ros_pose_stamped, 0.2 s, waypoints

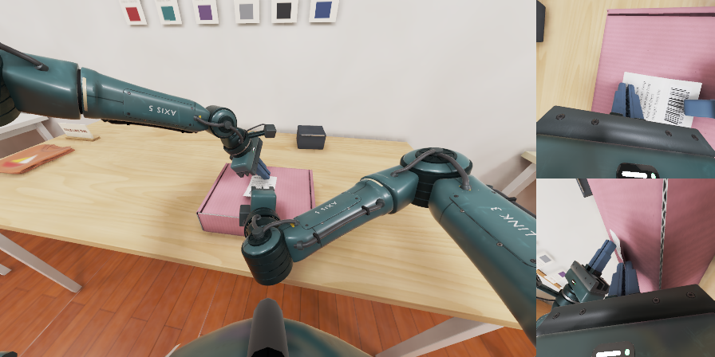R 445 22 872, 93 10 -34, -35 6 -93, 2. L 541 8 872, 24 -47 -85, -92 15 -35, 3. Base. Head 0 38. Camera 115 0 1188, 79 0 -62, 0 -100 0
right_pose: {position: {x: 0.4452, y: 0.0224, z: 0.8718}, orientation: {x: -0.583, y: 0.576, z: -0.360, w: 0.445}}
right_gripper: {position: 0.0024}
left_pose: {position: {x: 0.5413, y: 0.0078, z: 0.8724}, orientation: {x: 0.592, y: -0.758, z: 0.269, w: 0.050}}
left_gripper: {position: 0.0031}
base: {forward: 0.0000, left: 0.0000, turn_left: 0.000}
head: {pan: -0.001, tilt: 0.663}

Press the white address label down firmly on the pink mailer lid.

right_pose: {position: {x: 0.4452, y: 0.0224, z: 0.8738}, orientation: {x: -0.583, y: 0.577, z: -0.360, w: 0.444}}
right_gripper: {position: 0.0093}
left_pose: {position: {x: 0.5414, y: 0.0078, z: 0.8697}, orientation: {x: 0.592, y: -0.758, z: 0.268, w: 0.050}}
left_gripper: {position: 0.0067}
base: {forward: 0.0001, left: 0.0000, turn_left: 0.000}
head: {pan: -0.001, tilt: 0.666}
